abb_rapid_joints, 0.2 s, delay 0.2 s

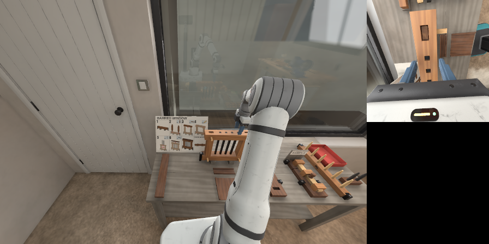R joints 27 31 90 1 59 -111, 572 -259 1081, 0 1 -100, -99 10 0, 50. Torso joints 569. Base. Camera 10 141 1613, 78 -8 -62, -10 -100 0
MoveAbsJ [27.1,30.7,90.3,0.6,59.1,-111.3], vmax, fine, tool0;
g_MoveTo 50.1;
Set_torso [568.7];
Set_base [0.0,0.0,0.0];

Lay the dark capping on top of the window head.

MoveAbsJ [21.1,19.3,107.5,-2.3,48.4,-115.6], vmax, fine, tool0;
g_MoveTo 75.6;
